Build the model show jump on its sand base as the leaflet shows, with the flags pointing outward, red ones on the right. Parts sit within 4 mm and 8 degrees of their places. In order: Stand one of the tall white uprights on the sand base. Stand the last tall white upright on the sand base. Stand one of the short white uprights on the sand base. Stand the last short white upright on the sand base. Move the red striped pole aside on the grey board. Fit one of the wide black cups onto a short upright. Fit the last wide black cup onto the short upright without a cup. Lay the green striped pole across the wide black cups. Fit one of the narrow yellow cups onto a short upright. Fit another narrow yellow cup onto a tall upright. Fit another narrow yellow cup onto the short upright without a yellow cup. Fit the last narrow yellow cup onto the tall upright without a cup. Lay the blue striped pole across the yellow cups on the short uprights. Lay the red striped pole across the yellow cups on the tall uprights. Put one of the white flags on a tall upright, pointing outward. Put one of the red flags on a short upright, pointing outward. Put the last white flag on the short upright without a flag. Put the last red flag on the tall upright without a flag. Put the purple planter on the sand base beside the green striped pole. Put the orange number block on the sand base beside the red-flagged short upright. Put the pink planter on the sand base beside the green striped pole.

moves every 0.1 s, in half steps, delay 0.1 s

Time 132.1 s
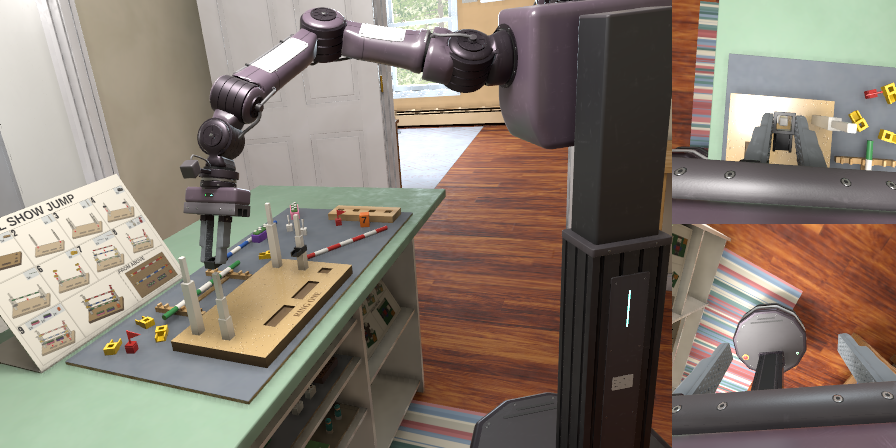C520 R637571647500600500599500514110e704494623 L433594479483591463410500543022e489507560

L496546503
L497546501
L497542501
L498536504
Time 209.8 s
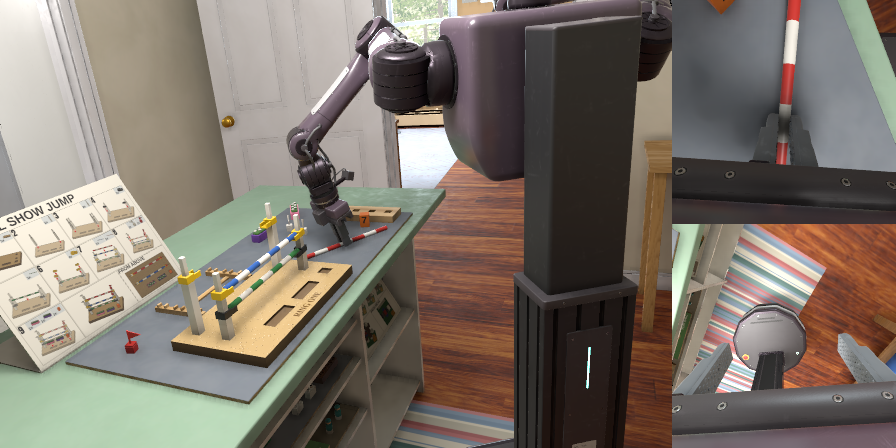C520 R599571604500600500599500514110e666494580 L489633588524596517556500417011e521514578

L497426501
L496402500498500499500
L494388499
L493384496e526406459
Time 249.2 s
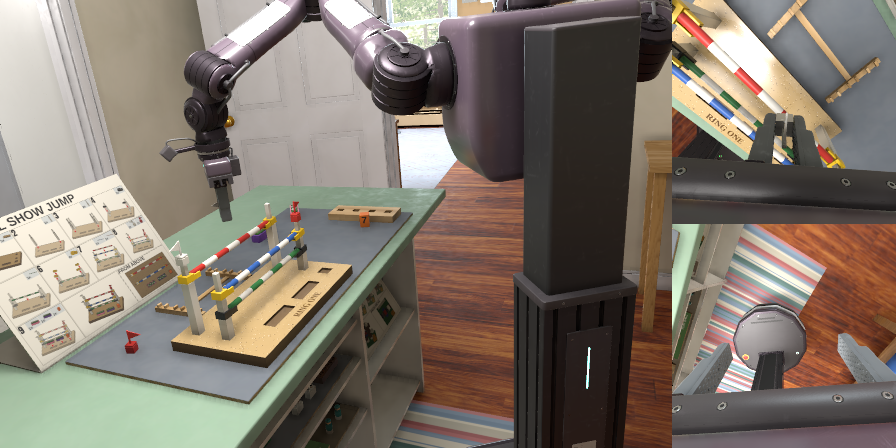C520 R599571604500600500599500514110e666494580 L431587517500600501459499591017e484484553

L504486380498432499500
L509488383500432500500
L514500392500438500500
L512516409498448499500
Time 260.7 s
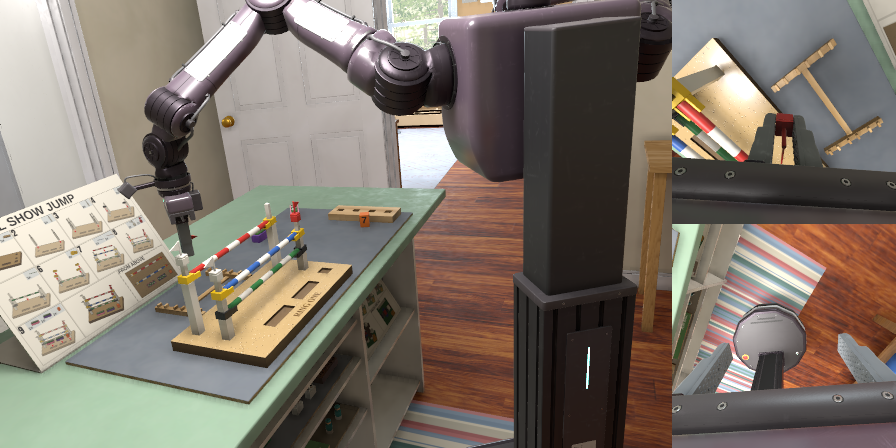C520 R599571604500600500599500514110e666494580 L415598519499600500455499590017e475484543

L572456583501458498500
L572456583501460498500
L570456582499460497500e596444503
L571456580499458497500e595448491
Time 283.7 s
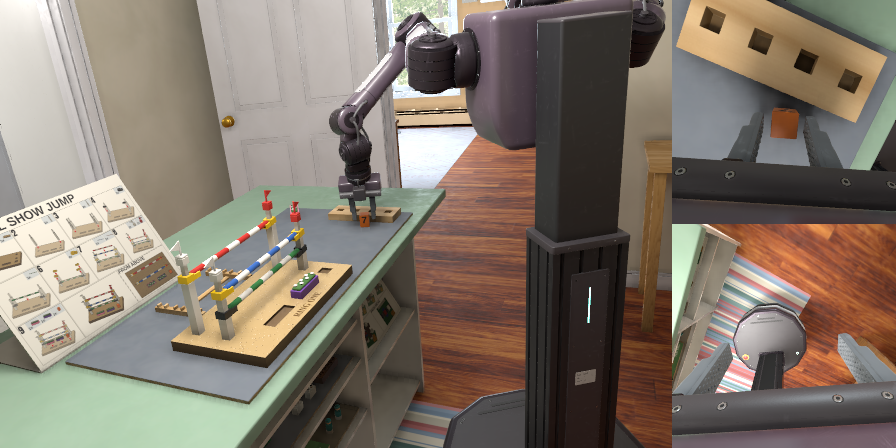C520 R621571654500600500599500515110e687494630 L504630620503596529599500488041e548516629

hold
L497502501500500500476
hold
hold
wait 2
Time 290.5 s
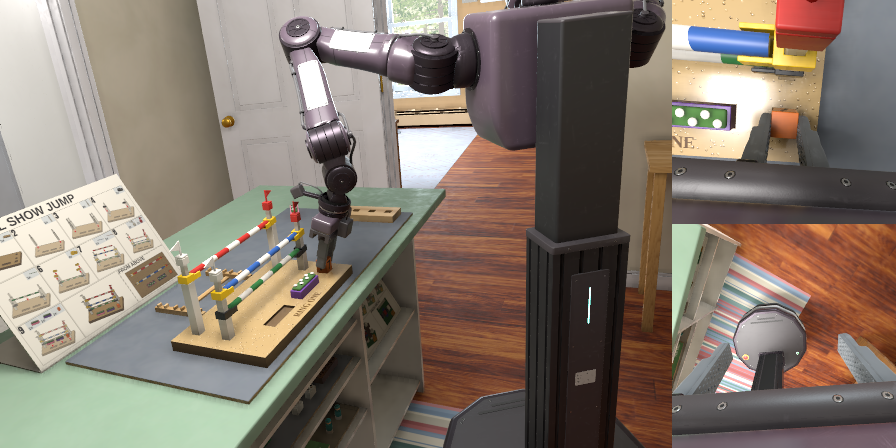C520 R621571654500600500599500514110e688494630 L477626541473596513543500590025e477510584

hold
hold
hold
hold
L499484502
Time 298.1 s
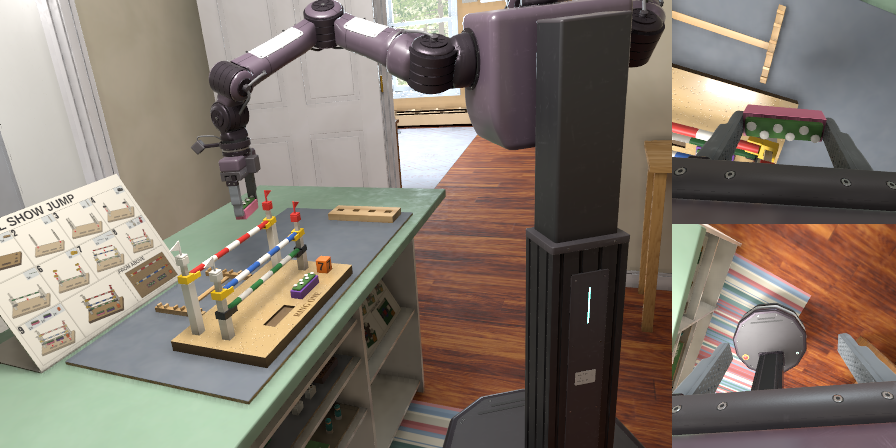C520 R621571654500600500599500514110e688495630 L435595554499600500524500597079e489501598

L510488381498510499500e464490440
L521488382498510499500e469486439
L529488384498510499500e473488439
L539488387500510500500e476488438
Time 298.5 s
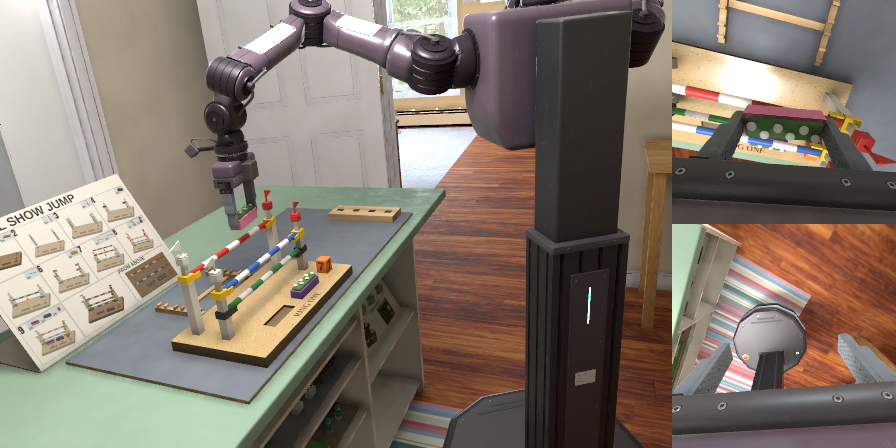C520 R621571654500600500599500514110e688495630 L440591527500600500531500595079e481498584

L544488390500512500500e481484433
L551498394498512499500e481494433
L553514399498510499500e479506432
L541534418500508500500e480512435
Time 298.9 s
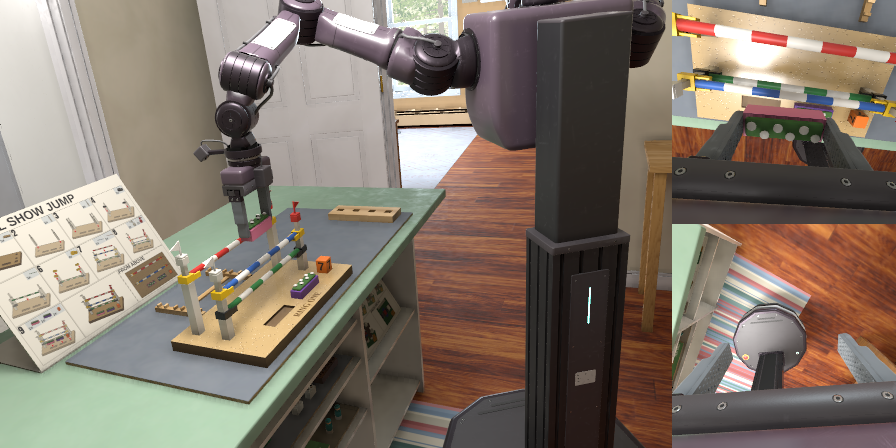C520 R621571654500600500599500514110e688494630 L452590503500600500539500592079e477497569

L529556441500506500500e481524445
L515574467498504499500
L506584485
L500588496
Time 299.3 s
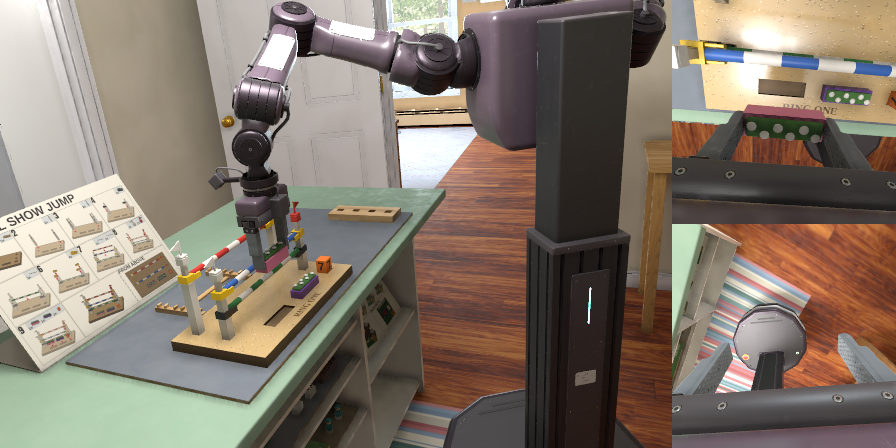C520 R621571654500600500599500514110e687494630 L457605494500600500542500591079e473504559

L497586501
L498572504
L498552504
L498532504
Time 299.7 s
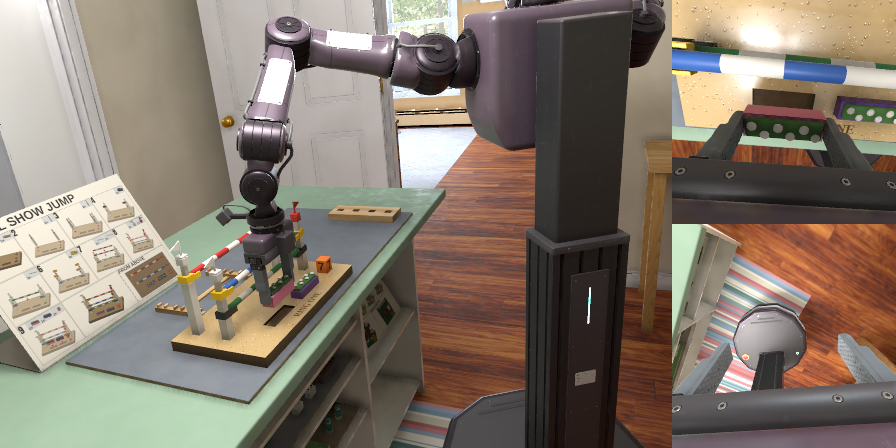C520 R621571654500600500599500514110e688494630 L457620494500600500542500591079e471510554

L499518502
L497510501
hold
hold
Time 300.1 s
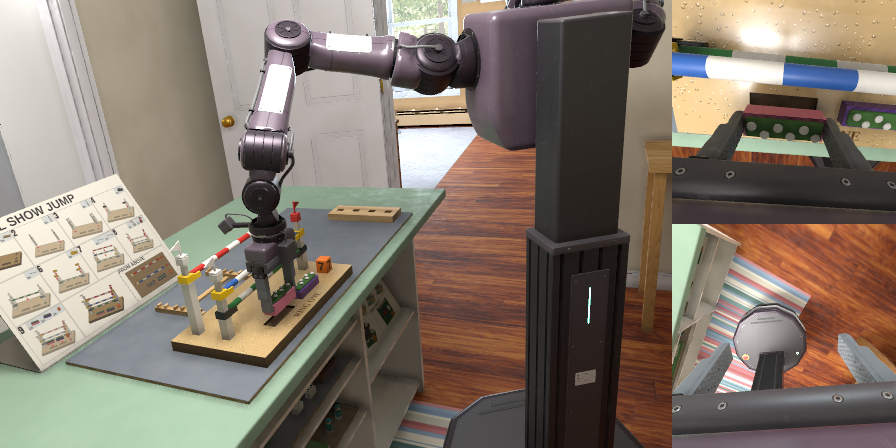C520 R621571654500600500599500514110e688494630 L457622494500600500542500591079e471511554

hold
L496506503
L495510502
L492512503
L492512503
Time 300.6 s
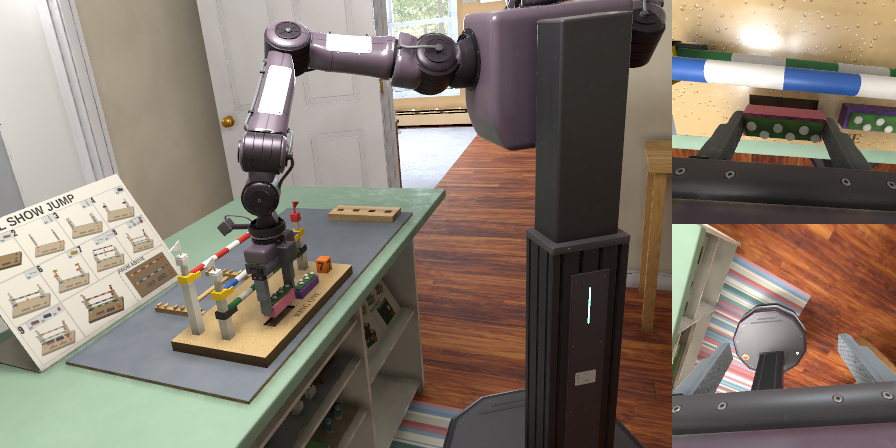C520 R621571654500600500599500514110e688494630 L456624494500600500542500591079e471511553

L494514503
L496514503
L497514501
L497514501
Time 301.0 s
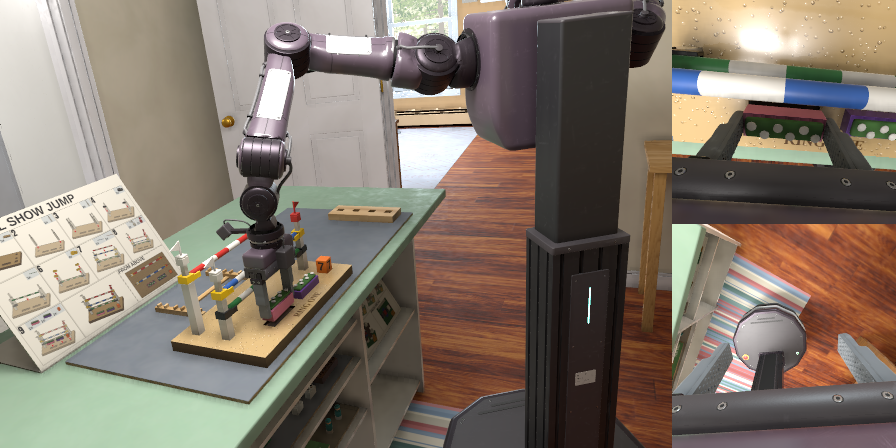C520 R621571654500600500599500515110e688494630 L455626494500600500542500591079e471512552

L497514501
L499514502
L499512502
L497510501
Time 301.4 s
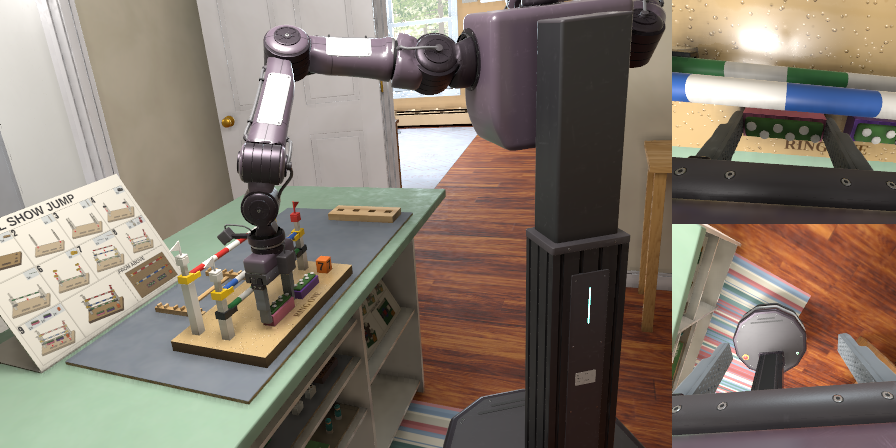C520 R621571654500600500599500514110e688494630 L455628494500600500542500591079e470514551

L497510501
L499512502
hold
hold
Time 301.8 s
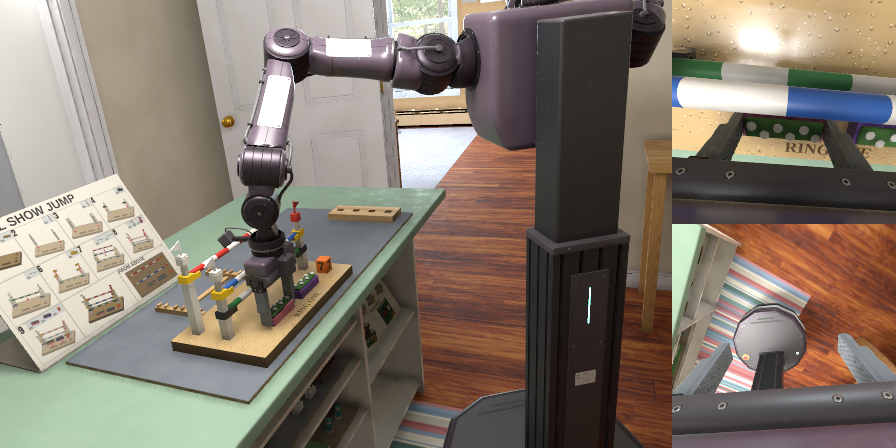C520 R621571654500600500599500514110e688494630 L455629494500600500542500591079e470514551

L498506504500502500513
hold
hold
L497506501
hold
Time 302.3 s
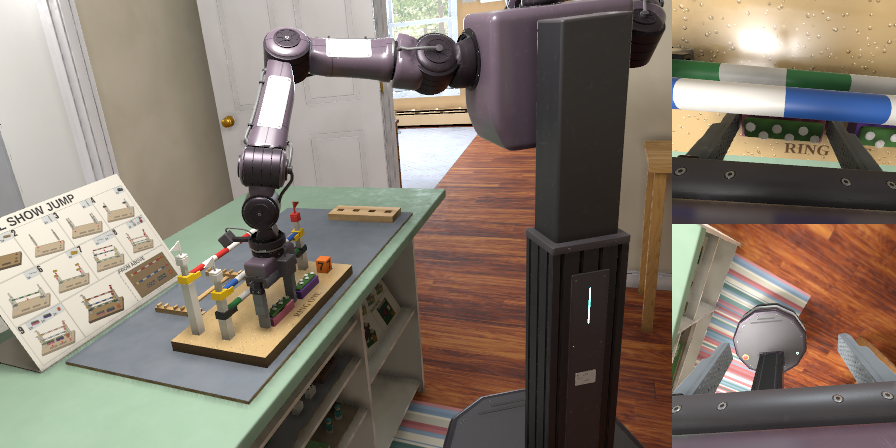C520 R621571654500600500599500514110e688494630 L455630494500600500543500590092e470514551

hold
L499500502
L499486502
L497466501
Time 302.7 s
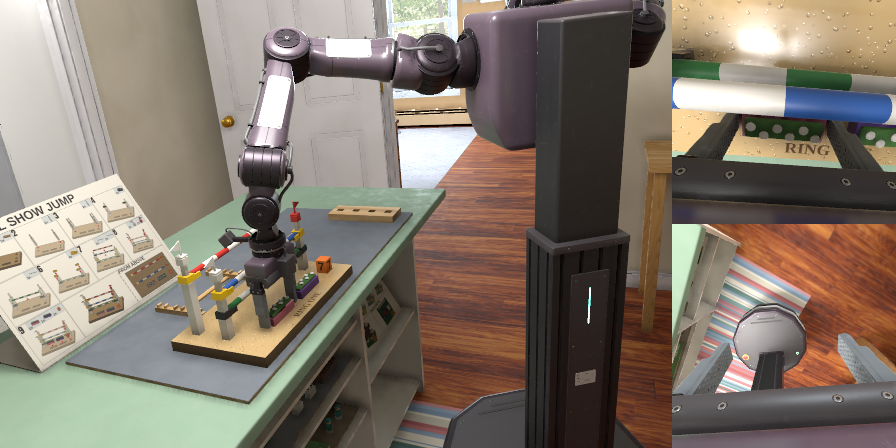C520 R621571654500600500599500514110e688494630 L455628494499600500543500590092e470514551

L497442501
L498422504
L500404504
L499392506
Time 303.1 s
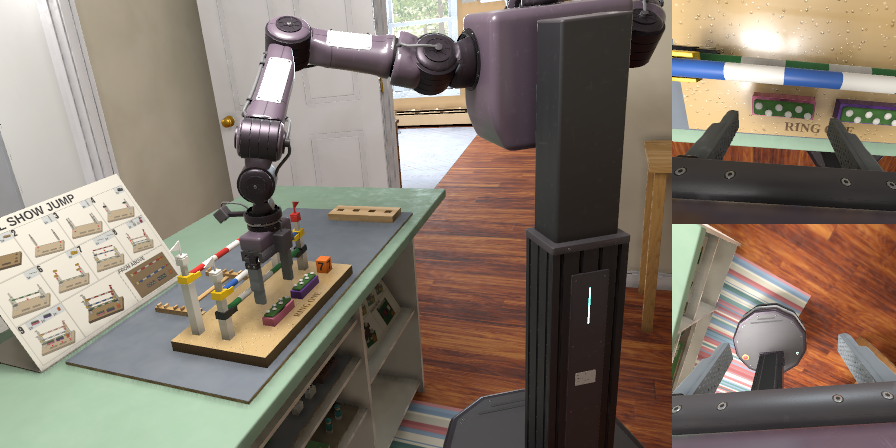C520 R621571654500600500599500514110e688494630 L455611494499600500543500590092e472506558

L500386509e518454534
L503386515e525440529
L508388524e533432531
L514396534e546422533
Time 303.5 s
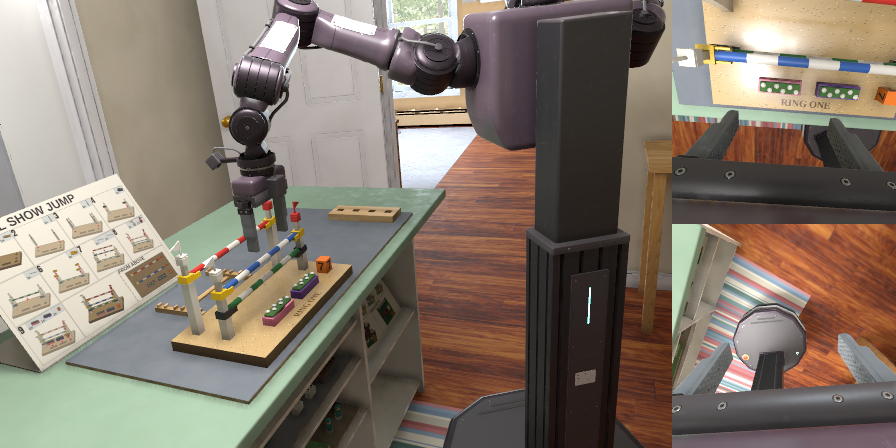C520 R621571654500600500599500514110e688494630 L457585498499600500543501590092e478494566

L522428552e548436546
L527462561
L516502542
L501530516
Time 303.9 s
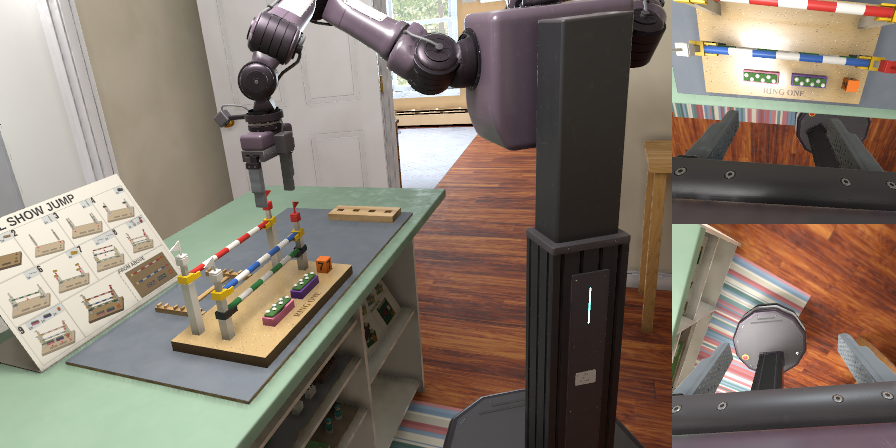C520 R621571654500600500599500514110e687494630 L462575508499600500543501590092e485485576

L496530500
hold
hold
hold
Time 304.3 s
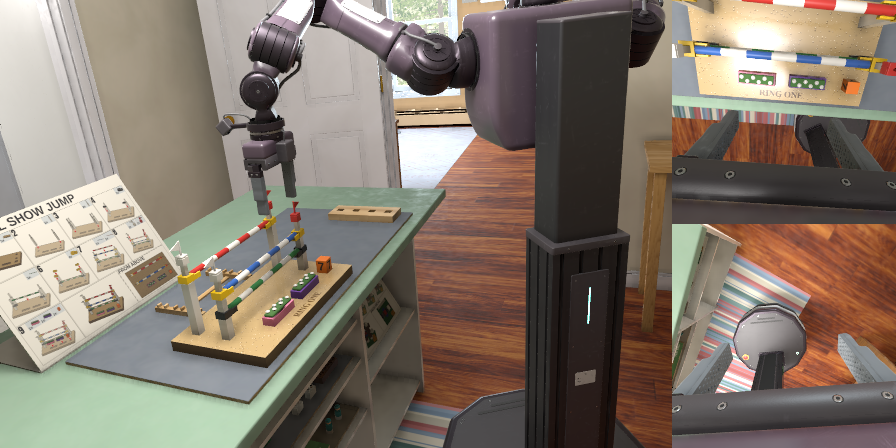C520 R621571654500600500599500515110e688494630 L462578508500600500543500590092e484486575

hold
L496504503
hold
L495504504
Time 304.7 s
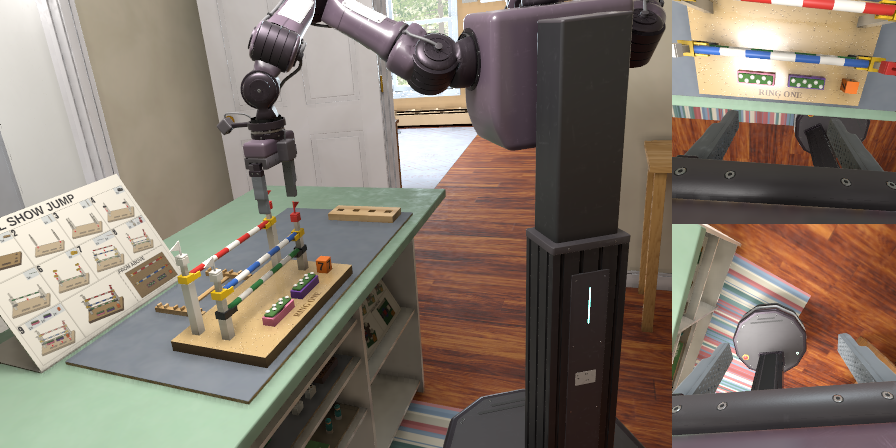C520 R621571654500600500599500514110e688494630 L462578508500600500543500590092e485486575

hold
hold
L497504501
hold
hold
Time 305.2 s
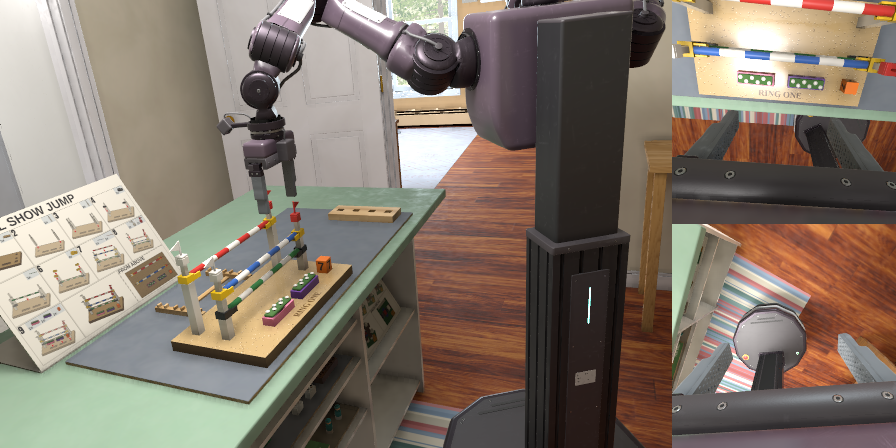C520 R621571654500600500599500514110e688494630 L461578508500600500543500590092e485486575

hold
hold
hold
hold
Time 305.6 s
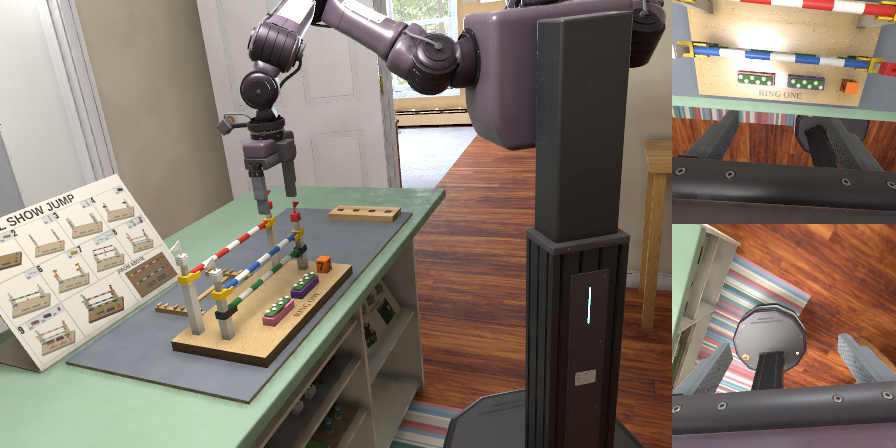C520 R621571654500600500599500514110e688494630 L461578508500600500543500590092e485486575

hold
hold
hold
hold
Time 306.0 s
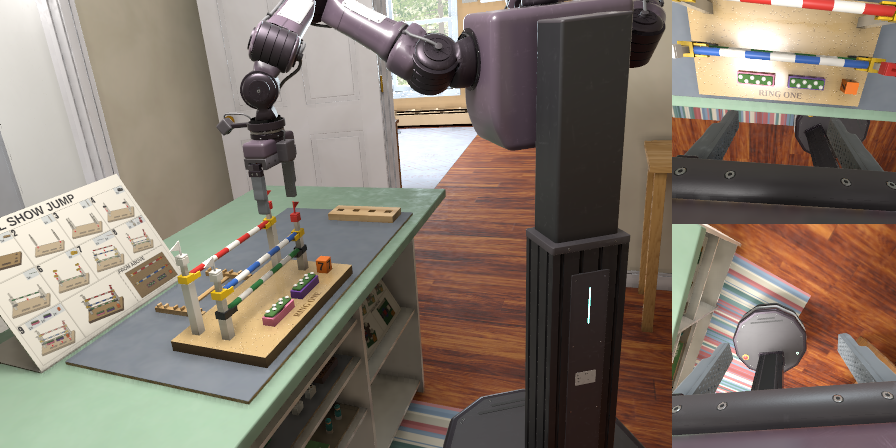C520 R621571654500600500599500514110e688494630 L461578508500600500543500590092e485486575

done
